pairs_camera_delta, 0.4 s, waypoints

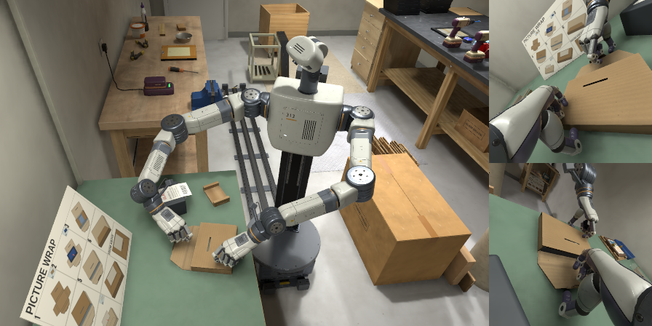R -233 275 1238, 12 83 55, 82 23 -53, 30, tips 16 16 107, 16 78 108, 6 43 74, -10 40 66, -21 39 59. L -58 336 1161, -26 80 54, 88 -3 47, 31, tips 16 -16 107, 16 -78 107, 6 -44 74, -10 -41 66, -21 -39 60. Camera 1900, 4 -77 -64

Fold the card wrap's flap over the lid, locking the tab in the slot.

R: position x=+6 y=+2 z=-1 rotation rx=+0.1 ry=+0.1 rz=+0.0 thumb thumb_x=+0 thumb_y=+0 thumb_z=+0 index index_x=+0 index_y=+0 index_z=+0 middle middle_x=+0 middle_y=+0 middle_z=+0 ring ring_x=+0 ring_y=+0 ring_z=+0 little little_x=+0 little_y=+0 little_z=+0 | L: position x=-1 y=+7 z=+7 rotation rx=+0.5 ry=+0.9 rz=-0.9 grip=+2 thumb thumb_x=+0 thumb_y=+1 thumb_z=+0 index index_x=-1 index_y=-3 index_z=+3 middle middle_x=+0 middle_y=+0 middle_z=+0 ring ring_x=+0 ring_y=+0 ring_z=+0 little little_x=+1 little_y=+0 little_z=+0
